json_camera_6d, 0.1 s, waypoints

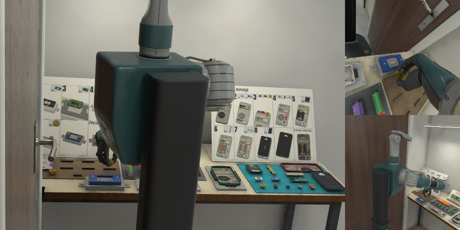R -210 153 1852, -11 96 27, -63 14 -76, 18, tips 15 28 124, 24 62 125, 6 60 125, -10 40 58, -21 41 52. Base. Camera 768, 9 -95 -29
{"arm": {"position": [-0.210, 0.153, 1.852], "rotation": [0.766, 0.252, -0.592, -0.634, 0.143, -0.760], "gripper": 0.018, "thumb": [0.015, 0.028, 0.124], "index": [0.024, 0.062, 0.125], "middle": [0.006, 0.060, 0.125], "ring": [-0.010, 0.040, 0.058], "little": [-0.021, 0.041, 0.052]}, "base": [0.000, 0.000, 0.000]}

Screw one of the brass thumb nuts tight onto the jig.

{"arm": {"position": [-0.199, 0.157, 1.837], "rotation": [0.983, 0.128, -0.133, -0.161, 0.236, -0.959], "gripper": 0.003, "thumb": [0.016, 0.041, 0.120], "index": [0.023, 0.056, 0.123], "middle": [0.006, 0.056, 0.123], "ring": [-0.010, 0.040, 0.058], "little": [-0.021, 0.042, 0.051]}, "base": [0.001, 0.000, 0.000]}
